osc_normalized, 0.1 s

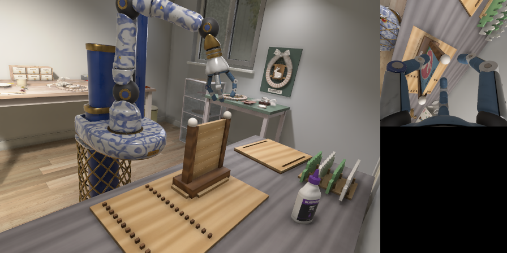R 428 199 1136, 29 18 -94, 96 -2 29, 64, tips 0 -40 146, 34 20 146, -35 20 146. Base. Camera 908 -501 1277, -64 71 -31, 71 69 11

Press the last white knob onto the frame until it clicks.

[-0.053, 0.001, 0.027, 0.076, -0.123, -0.002, 0.10, 0.000, 0.000, 0.000, 0.000, 0.000, 0.000, 0.000, 0.000, 0.000, 0.000, 0.000, 0.000]
